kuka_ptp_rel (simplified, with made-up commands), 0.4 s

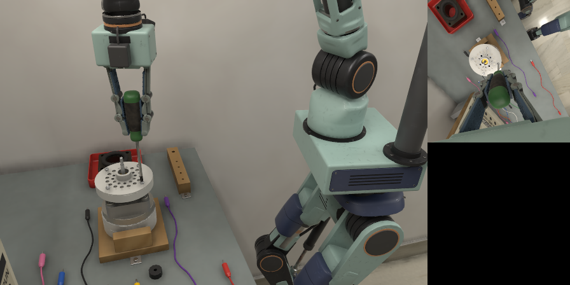R joints -30 18 -17 94 6 69 110, 488 144 300, 0 1 -100, -99 13 1, 26. Torso joints 386. Base. Camera 385 810 642, -6 -86 -51, -100 7 0

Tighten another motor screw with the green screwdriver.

PTP_REL {A1 5.94, A2 -0.43, A3 7.33, A4 -0.03, A5 -2.65, A6 0.00, A7 -45.81}
GRIP(0.0)
